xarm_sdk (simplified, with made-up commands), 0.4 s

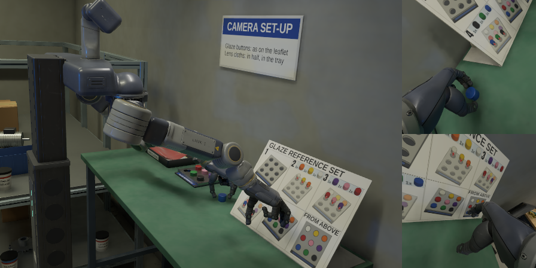R 379 -562 107, 8 0 -100, 82 -57 7, 83, tips 14 -2 124, 23 95 126, 6 95 126, -10 40 66, -22 39 59. L 474 -205 25, 5 -7 -100, -82 57 -8, 43, tips 15 -18 124, 24 -76 126, 6 -76 125, -10 -40 66, -22 -39 60. Base. Camera -327 -1313 627, 51 82 -26, 86 -51 6
right.set_servo_cartesian([378.8, -562.2, 107.3, 176.2, -2.7, 55.5])
right.set_gripper_position(732)
right.move_thumb(14.5, -2.2, 124.4)
right.move_index(23.3, 95.5, 125.9)
right.move_middle(6.4, 95.5, 125.6)
right.move_ring(-10.2, 40.1, 65.9)
right.move_little(-21.6, 39.1, 59.4)
left.set_servo_cartesian([474.5, -204.6, 25.1, -175.2, -1.6, -124.9])
left.set_gripper_position(379)
left.move_thumb(14.6, -18.1, 124.3)
left.move_index(24.1, -75.8, 125.6)
left.move_middle(6.4, -76.0, 125.2)
left.move_ring(-9.7, -40.0, 66.0)
left.move_little(-21.6, -38.7, 59.7)
base.move(0.0, 0.0, 0.0)

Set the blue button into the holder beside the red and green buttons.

right.set_servo_cartesian([379.0, -562.6, 107.0, 176.2, -2.7, 55.5])
right.set_gripper_position(728)
right.move_thumb(14.6, -2.1, 124.4)
right.move_index(23.7, 94.7, 125.9)
right.move_middle(6.4, 95.2, 125.6)
right.move_ring(-10.2, 40.6, 65.4)
right.move_little(-20.9, 39.3, 59.0)
left.set_servo_cartesian([474.7, -204.5, 25.4, -175.2, -1.6, -124.9])
left.set_gripper_position(265)
left.move_thumb(14.6, -23.1, 124.3)
left.move_index(24.1, -69.8, 125.6)
left.move_middle(6.4, -67.0, 125.2)
left.move_ring(-9.8, -40.5, 65.5)
left.move_little(-21.4, -38.7, 59.7)
base.move(-0.1, 0.0, 0.0)
